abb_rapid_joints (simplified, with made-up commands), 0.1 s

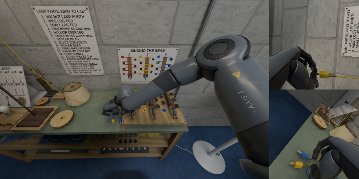R joints 113 29 -118 108 85 -9 21, 476 146 788, 7 0 -100, 10 99 1, 4, tips 17 32 107, 25 60 109, 6 44 75, -13 40 67. L joints 63 90 2 87 62 -68 -29, 533 561 1426, 69 59 -42, -71 45 -54, 0, tips 17 -39 108, 24 -50 109, 6 -44 69, -13 -41 61. Torso joints 521. Base. Head 0 40. Camera 135 1 1286, 77 0 -64, 0 -100 0
T_ROB_R: MoveAbsJ [112.7,29.4,-117.8,107.5,85.1,-8.9,21.0], v10, fine, tool0;
T_ROB_R: g_MoveTo 3.7;
T_ROB_R: Set_thumb [16.8,31.8,107.3];
T_ROB_R: Set_index [25.2,60.3,108.6];
T_ROB_R: Set_middle [5.6,43.8,74.8];
T_ROB_R: Set_ring [-13.1,40.3,66.6];
T_ROB_L: MoveAbsJ [62.6,89.7,2.5,86.8,62.4,-67.6,-28.9], v10, fine, tool0;
T_ROB_L: g_MoveTo 0.0;
T_ROB_L: Set_thumb [17.0,-39.2,108.0];
T_ROB_L: Set_index [24.2,-50.0,109.3];
T_ROB_L: Set_middle [5.6,-44.0,69.3];
T_ROB_L: Set_ring [-13.3,-41.0,61.1];
Set_torso [520.9];
Set_base [0.0,0.0,0.0];
Set_head [-0.1,39.9];

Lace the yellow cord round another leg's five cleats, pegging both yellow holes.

T_ROB_R: MoveAbsJ [106.3,32.1,-113.7,108.3,65.8,-16.1,40.2], v300, fine, tool0;
T_ROB_R: Set_thumb [16.9,32.4,107.3];
T_ROB_R: Set_index [24.8,59.7,108.6];
T_ROB_R: Set_middle [5.6,43.9,74.2];
T_ROB_R: Set_ring [-13.2,40.3,66.0];
T_ROB_L: MoveAbsJ [62.6,89.7,2.4,86.8,62.4,-67.6,-28.8], v20, fine, tool0;
T_ROB_L: Set_thumb [18.2,-42.8,106.3];
T_ROB_L: Set_index [24.2,-46.2,106.9];
T_ROB_L: Set_middle [5.6,-44.0,69.2];
T_ROB_L: Set_ring [-13.2,-41.3,61.8];
Set_base [0.1,0.0,0.0];
